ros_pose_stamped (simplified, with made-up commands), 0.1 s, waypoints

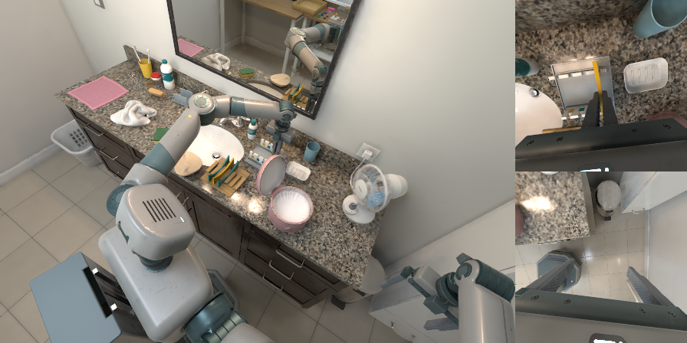R 509 -513 253, 0 0 -100, 0 -100 0, 128. L 738 211 85, 0 -1 -100, 27 -96 1, 7. Base. Camera 62 -258 984, 47 39 -80, 74 -67 10
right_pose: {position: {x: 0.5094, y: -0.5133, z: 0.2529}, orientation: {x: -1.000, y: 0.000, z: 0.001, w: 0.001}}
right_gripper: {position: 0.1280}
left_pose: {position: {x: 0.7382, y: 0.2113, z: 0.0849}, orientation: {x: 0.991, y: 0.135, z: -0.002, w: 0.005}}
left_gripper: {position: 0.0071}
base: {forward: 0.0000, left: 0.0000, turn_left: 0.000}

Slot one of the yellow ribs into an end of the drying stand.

right_pose: {position: {x: 0.5095, y: -0.5132, z: 0.2529}, orientation: {x: -1.000, y: 0.000, z: 0.001, w: 0.001}}
left_pose: {position: {x: 0.7383, y: 0.2118, z: 0.0744}, orientation: {x: 0.992, y: 0.127, z: 0.000, w: -0.001}}
left_gripper: {position: 0.0002}
base: {forward: -0.0002, left: 0.0003, turn_left: 0.000}
